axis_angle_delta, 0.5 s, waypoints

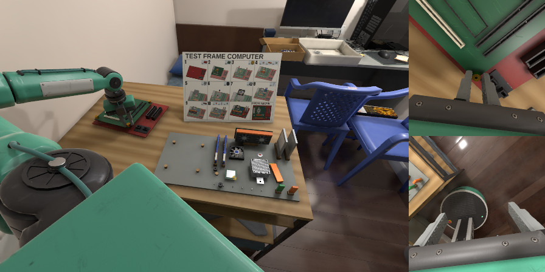R 442 -235 283, 0 0 -100, 0 -100 0, 110. L 336 673 46, 1 0 -100, 87 -49 1, 18. Base. Head 40 47. Camera 114 52 575, 52 44 -73, 64 -77 0

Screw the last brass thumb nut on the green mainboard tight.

right position: 0.0 0.0 0.1; rotation: 0.50 -0.84 0.21 0.1
left position: -0.1 0.0 0.0; rotation: 0.00 0.01 1.00 48.6
